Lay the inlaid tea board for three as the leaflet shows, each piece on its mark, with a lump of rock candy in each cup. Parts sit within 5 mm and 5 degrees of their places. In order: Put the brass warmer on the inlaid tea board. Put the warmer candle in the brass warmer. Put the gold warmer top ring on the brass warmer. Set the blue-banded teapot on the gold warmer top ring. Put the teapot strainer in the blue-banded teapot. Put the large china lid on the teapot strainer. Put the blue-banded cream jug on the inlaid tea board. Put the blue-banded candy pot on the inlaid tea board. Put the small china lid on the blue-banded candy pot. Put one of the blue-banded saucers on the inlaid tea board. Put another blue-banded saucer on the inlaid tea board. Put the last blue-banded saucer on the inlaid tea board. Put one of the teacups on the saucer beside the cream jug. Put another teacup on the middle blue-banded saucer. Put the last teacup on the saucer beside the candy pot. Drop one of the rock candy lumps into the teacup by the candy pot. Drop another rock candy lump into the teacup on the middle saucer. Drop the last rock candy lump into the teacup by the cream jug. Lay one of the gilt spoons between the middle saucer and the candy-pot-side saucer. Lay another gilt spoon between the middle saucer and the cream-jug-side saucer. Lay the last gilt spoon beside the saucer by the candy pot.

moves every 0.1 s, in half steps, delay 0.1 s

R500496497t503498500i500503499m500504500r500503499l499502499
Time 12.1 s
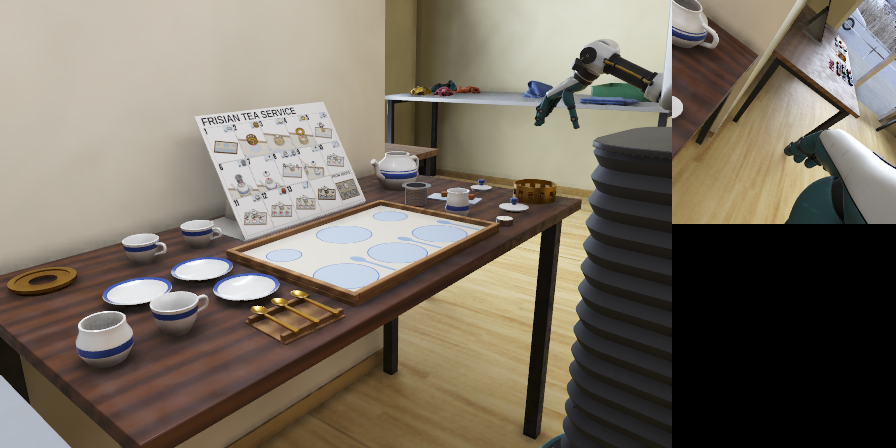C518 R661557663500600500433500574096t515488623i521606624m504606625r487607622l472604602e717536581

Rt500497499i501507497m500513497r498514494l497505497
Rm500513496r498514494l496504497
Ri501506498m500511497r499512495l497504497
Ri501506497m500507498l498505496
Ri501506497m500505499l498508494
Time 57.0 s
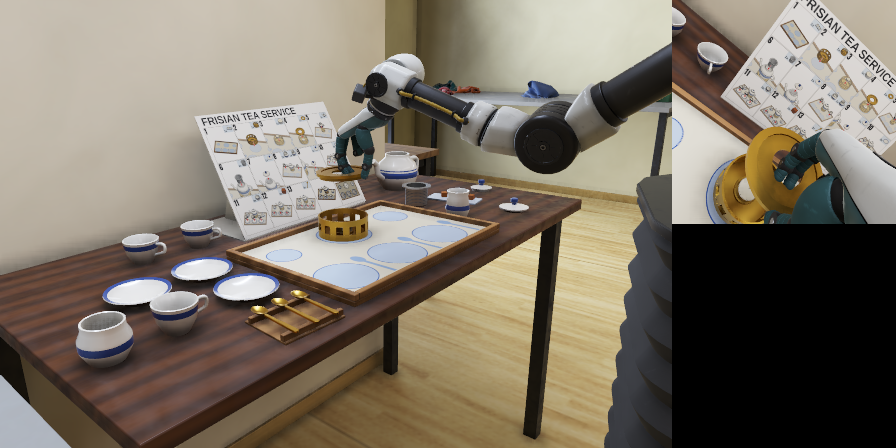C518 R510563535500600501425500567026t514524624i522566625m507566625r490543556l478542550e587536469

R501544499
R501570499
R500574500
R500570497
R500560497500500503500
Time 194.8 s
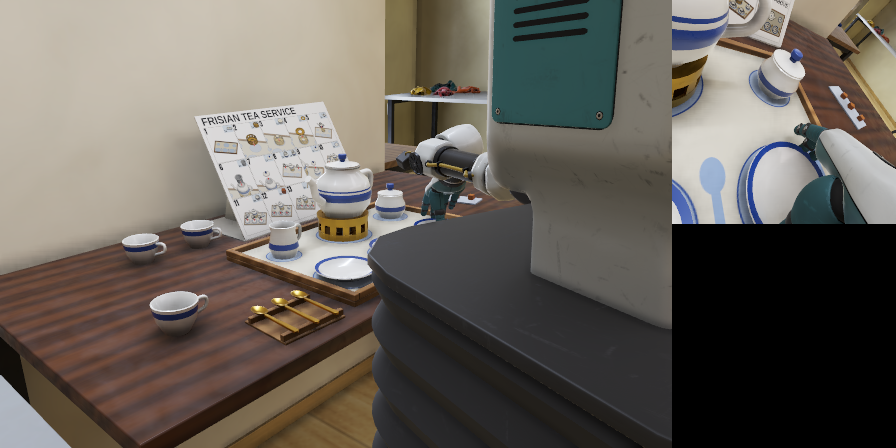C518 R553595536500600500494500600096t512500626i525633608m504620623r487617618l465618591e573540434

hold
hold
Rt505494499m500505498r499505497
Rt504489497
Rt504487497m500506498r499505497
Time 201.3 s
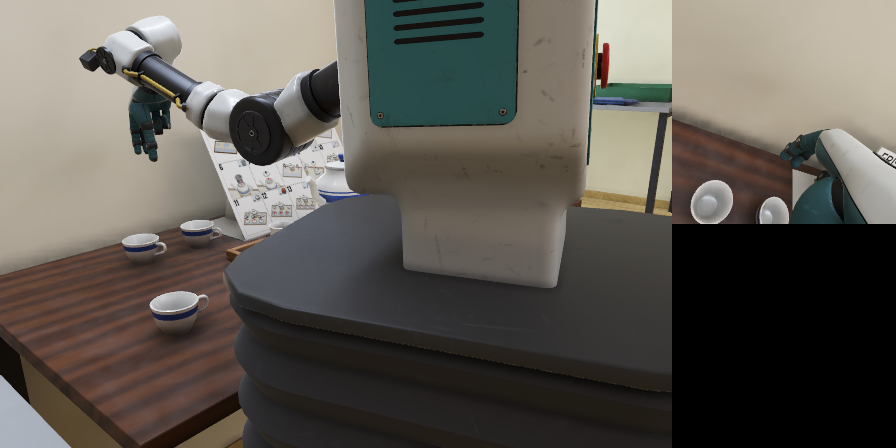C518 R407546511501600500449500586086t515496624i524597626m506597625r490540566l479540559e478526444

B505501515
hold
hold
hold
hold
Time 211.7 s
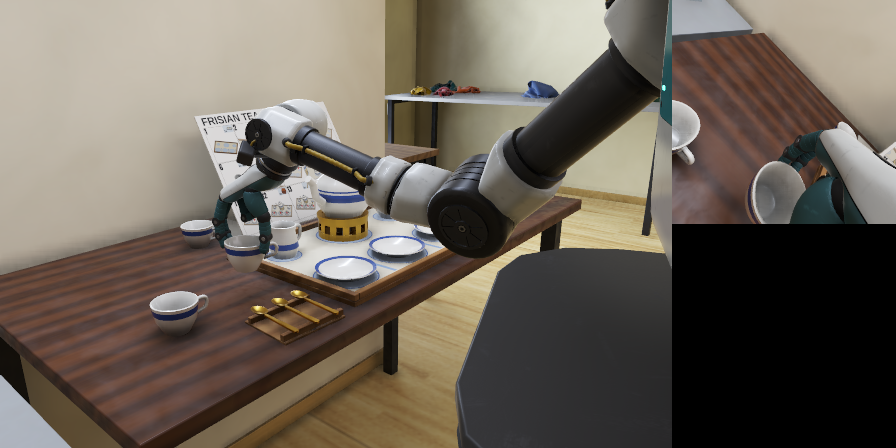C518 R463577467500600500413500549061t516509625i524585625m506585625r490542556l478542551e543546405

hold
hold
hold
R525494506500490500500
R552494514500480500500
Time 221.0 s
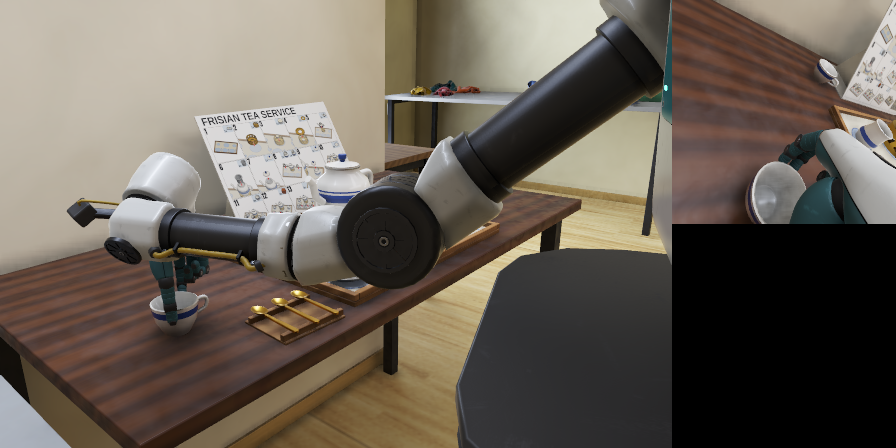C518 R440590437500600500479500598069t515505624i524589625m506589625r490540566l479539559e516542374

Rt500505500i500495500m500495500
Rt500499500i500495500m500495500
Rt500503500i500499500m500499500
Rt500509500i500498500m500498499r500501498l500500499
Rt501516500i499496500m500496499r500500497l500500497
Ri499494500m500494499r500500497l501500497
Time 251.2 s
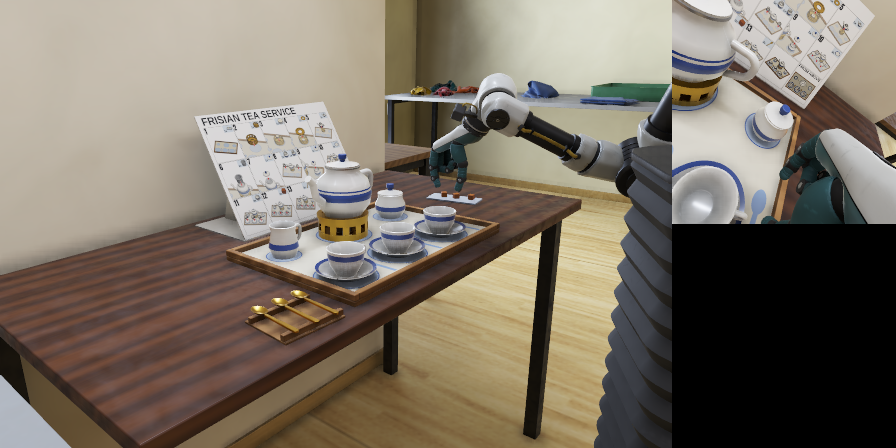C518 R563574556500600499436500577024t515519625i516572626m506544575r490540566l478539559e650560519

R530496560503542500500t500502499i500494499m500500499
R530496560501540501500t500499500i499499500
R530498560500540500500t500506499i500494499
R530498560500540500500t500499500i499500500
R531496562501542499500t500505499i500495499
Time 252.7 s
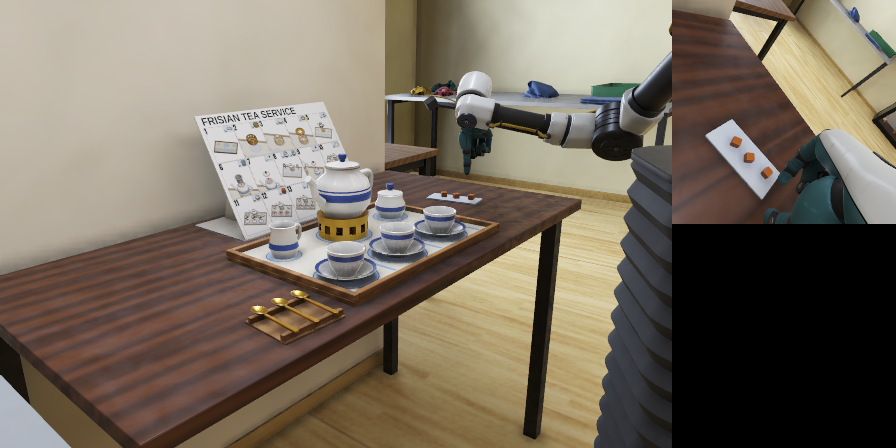C518 R584575601500600500533500595015t515525625i516568626m506544575r490540566l478539559e646545539

R530510557500540500500
R526522550501540499500
R520526539501534499500
R511518520501522499500
hold
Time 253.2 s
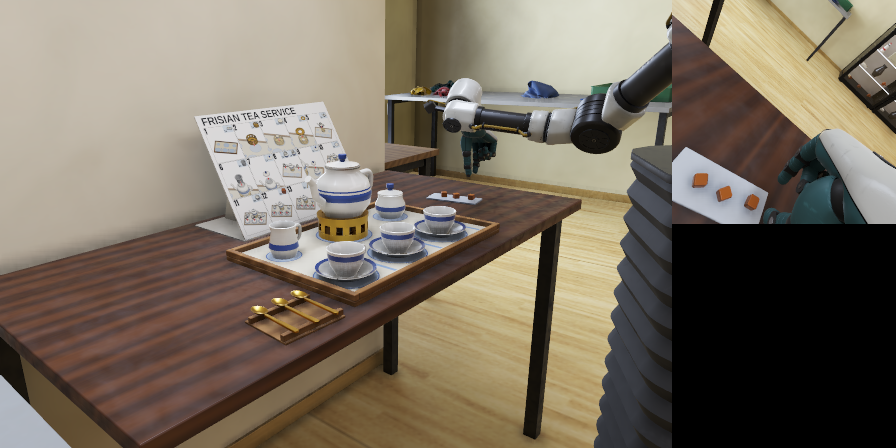C518 R590580614500600499561500579015t515525625i516568626m506544575r490540566l478539559e637541540

hold
hold
hold
R503520497501496501500
R503542497501492501500
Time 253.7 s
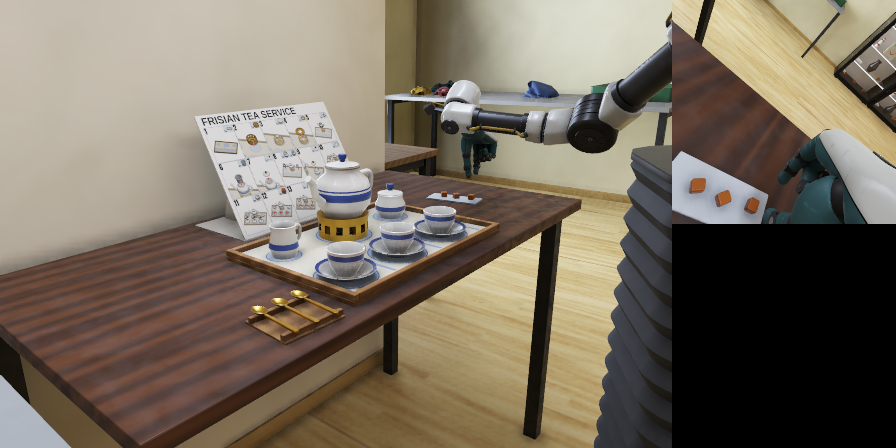C518 R590581614500600500562500578015t515525625i516568626m506544575r490540566l478539559e635541540

R502560496500490500500
R500556497500492500500
R500548497
R503536497
R500518497
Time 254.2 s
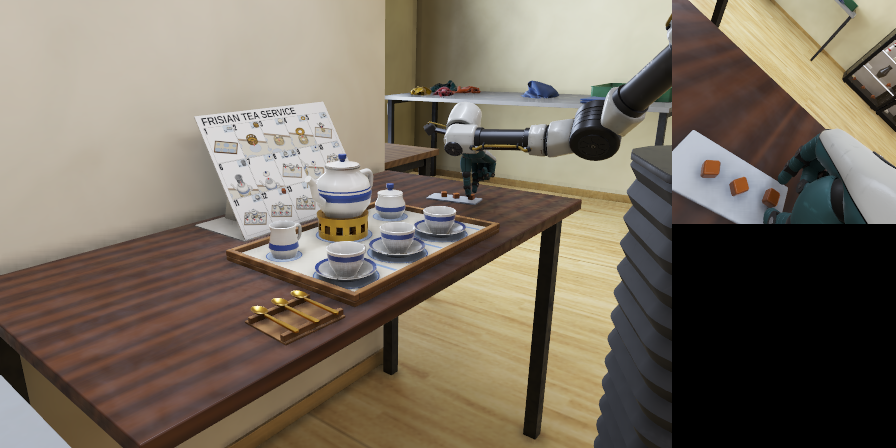C518 R590594614500600500557500582015t515525625i516568626m506544575r490540566l478539559e635544537

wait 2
R503496497
hold
Rt500507500i500494500
hold
Rt500506500i500494500
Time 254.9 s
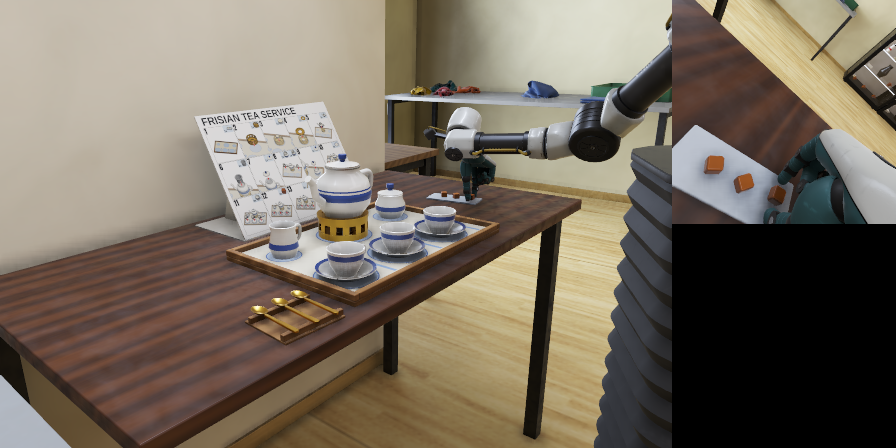C518 R590596614500600500558500582014t515527625i516567626m506544575r490540566l478539559e634544536

Rt500506500i500494500
Rt500505500i501494500
Rt500502499i500497499
Rt500506497i501493497m500500498r500500499l501500499
Rt501510496i501490496m500500497r500500497l501500497
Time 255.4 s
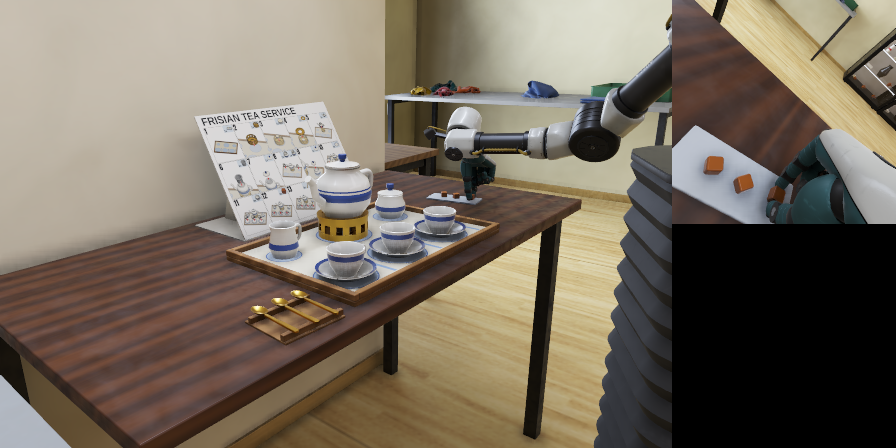C518 R590596614500600500558500582004t515533625i516560626m506544575r490540566l478539559e634544536

Ri501491497
Rm500500497r500500497l501500497
Rt501509498m500500497r500500497l501501497
Rm500500497
Rm500500497r500500497l500500498
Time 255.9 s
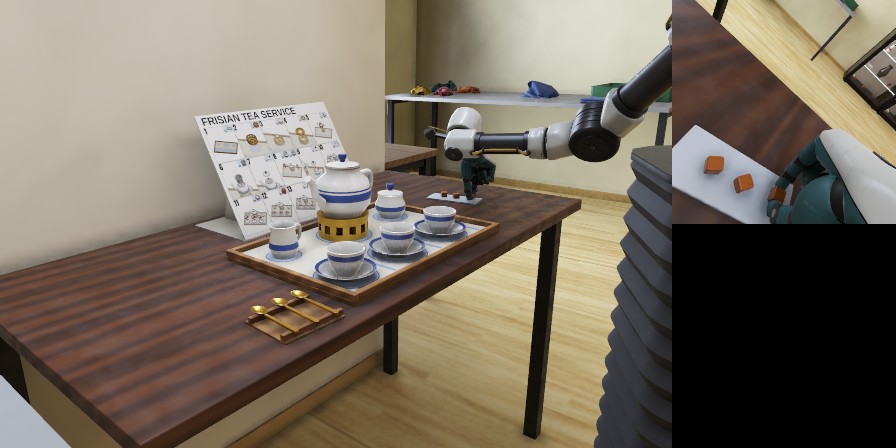C518 R590596614500600500558500582004t515533624i516559625m506544571r490540562l479539555e634544536

R501492499m500500497r500501497l500500498
R501478499
R501458499500496500500m500500497r500501498l500501498
R500436494500486500500
R497424486500474500500
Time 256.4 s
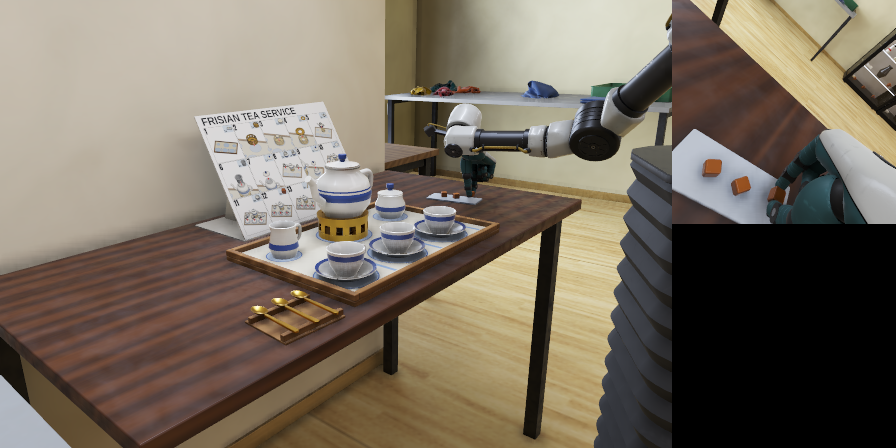C518 R590593614500600500557500582004t515533624i516559625m506544567r490541558l479540552e635544537

R489420471500464500500m500500497r499501499l500501499
R483430453500460500500
R472448436500460500500
R466468424500460500500m500501499r500501499l500501500
R464484419499460501500
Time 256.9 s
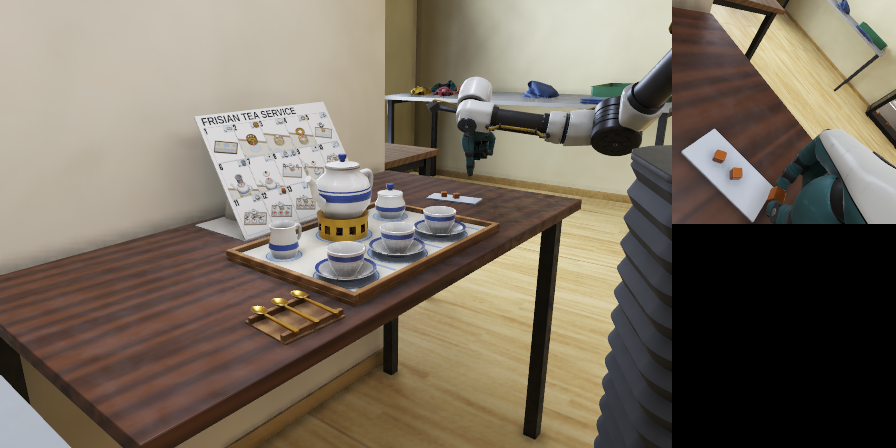C518 R587578608500600500536500593004t515533624i516559625m506544563r490541557l478541551e648543541

R464492416499458501500
R464496416499458499500
R462498417499460499500
R464498419500460500500
R462498417499460501500
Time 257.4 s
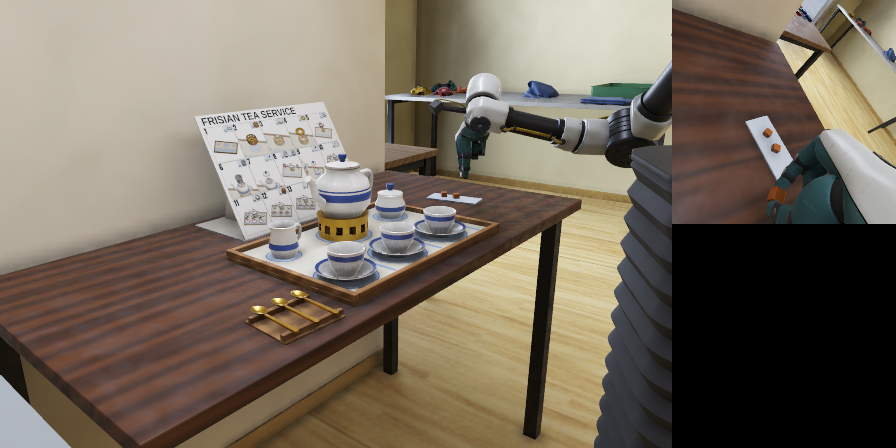C518 R578575587501600500499500600004t515533624i516559625m506545562r490542556l478542551e652549535

R464496419499460501500
R464496419500460500500
R462496417500460500500
R462498417500460500500
R462498417499458501500
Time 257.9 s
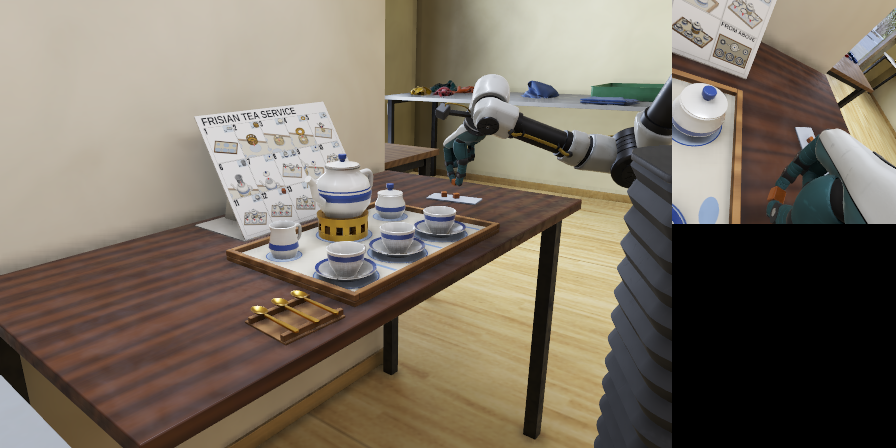C518 R569575567500600500466500594004t515533624i516559625m506545562r490542556l478542551e650557524

R464498419500460500500
R462498417500460500500
R464496419500460500500
R465498423499462501500
R470496434499468501500
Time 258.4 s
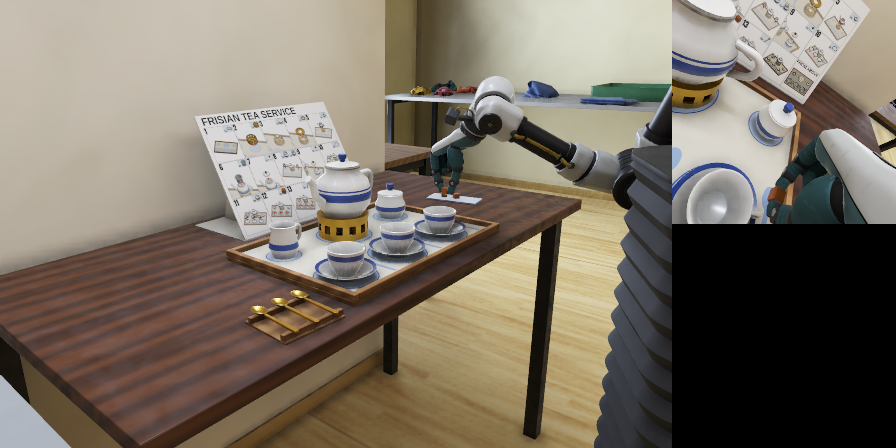C518 R560576548500600500436500577004t515533624i516559625m506545562r490542556l478542551e643564508

R481496457499480501500
hold
R502498496
R503498500500500500500
hold
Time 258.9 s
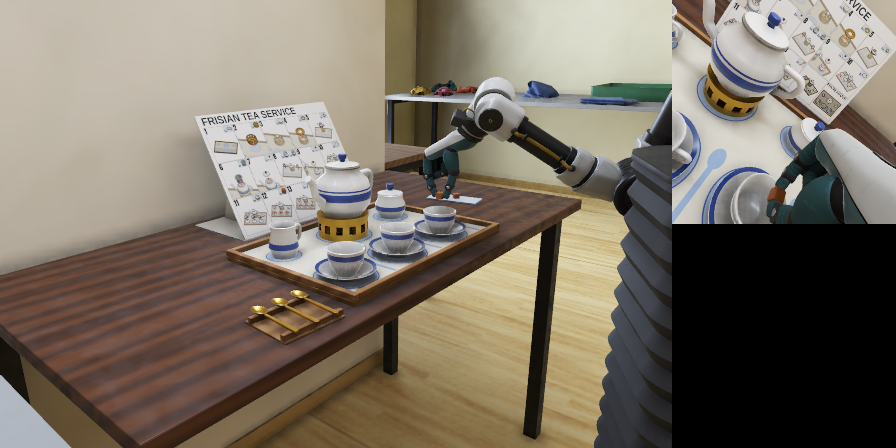C518 R555575539500600500425500567004t515533624i516559625m506545562r490542556l478542551e640566501

R501506499
R500524497
R501540499
R501544499
R501536499
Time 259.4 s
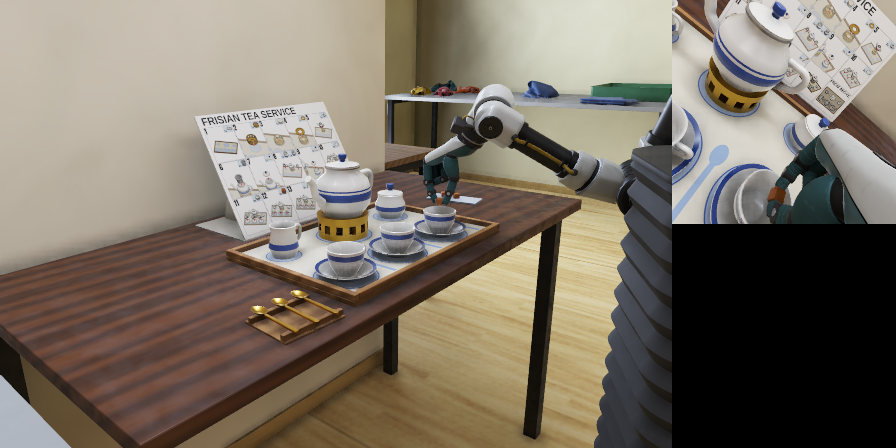C518 R556580539500600500425500567004t515533624i516559625m506545562r490542556l478542551e642566500

R500530497
R500518497
hold
hold
hold
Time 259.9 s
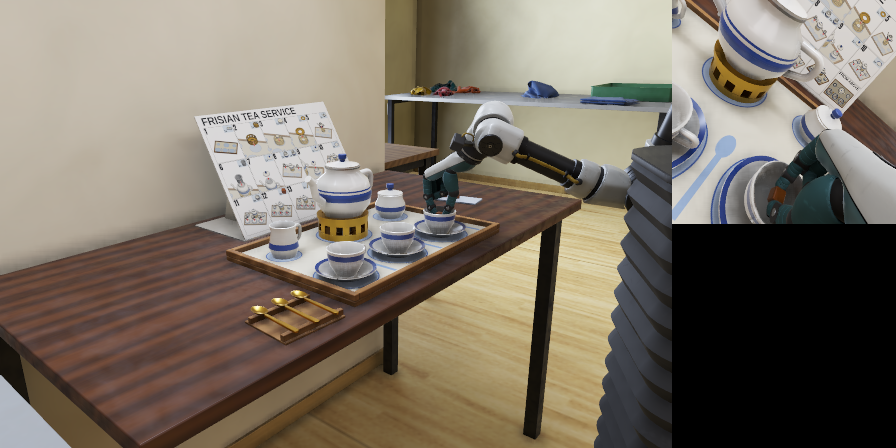C518 R556587539500600500425500567004t515533624i516559625m506545562r490542556l478542551e645567498

Rt501505499i501496499
Rt500499500i500499500
Rt500498500i500502500
Rt500496500i499504500
hold
Rm500500501r500500501l500500501
Rm500499505r500500503l501498503
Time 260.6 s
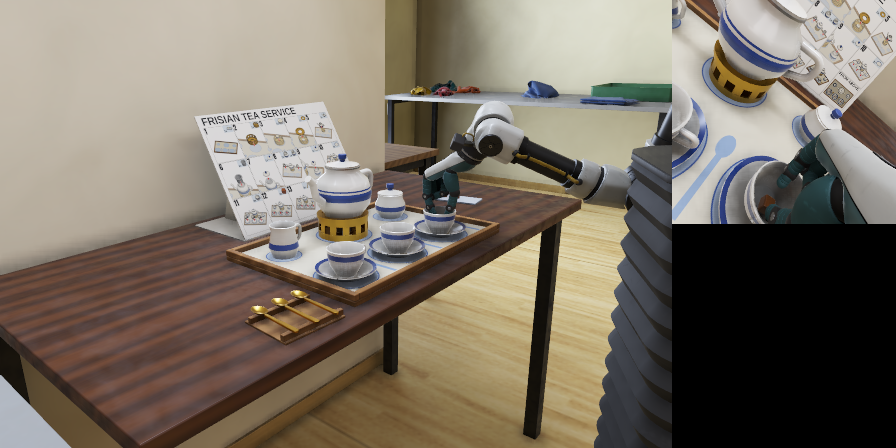C518 R556587539500600500426500567010t515529625i515563626m506545562r490542556l478542551e645567498

Ri500501500m500497506r500499503l501497504
Rm500499505r500498507l500499504
Rr500499505l500499502
R500490497m500500502l500500502
R500478497m500500502r500500502
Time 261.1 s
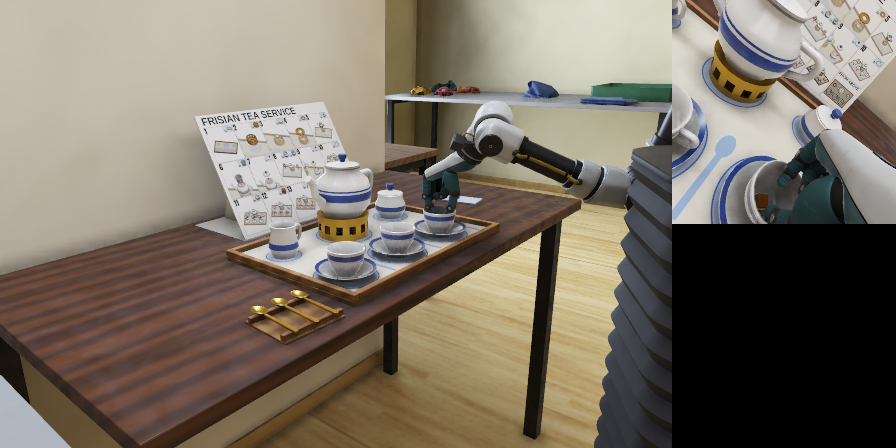C518 R556587539500600500426500567010t515529625i515565626m506543568r490540563l478540556e645567498

R499466499m500500502r500500502l500500502
R500460500m500500502
R501468499m500500502r500500501l501500502
R501480499m500500502
Rm500500502
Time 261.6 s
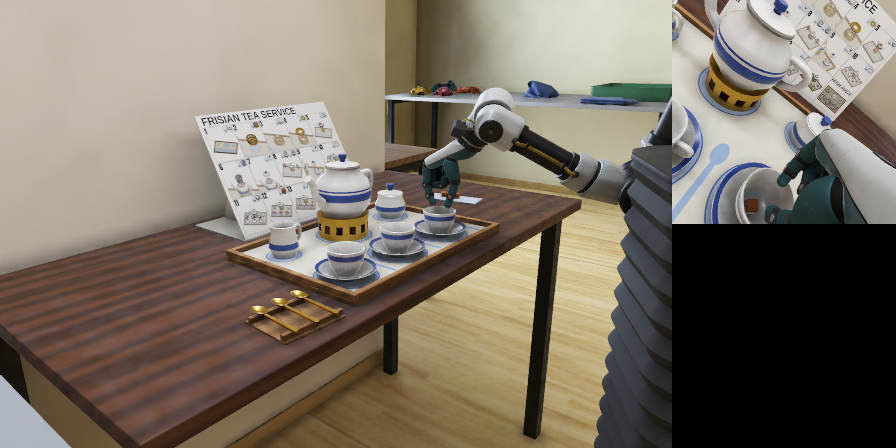C518 R556580539500600500426500567010t515528625i515565626m507543571r490541565l478539558e642566500

Rm500500502
hold
Rm500501501
Rt515507500i500507501m499499505r500500502
Rt539523491i499539497m498512534r500498515l500498505
Rt549542476i507564483m496556551r497523547l497506529
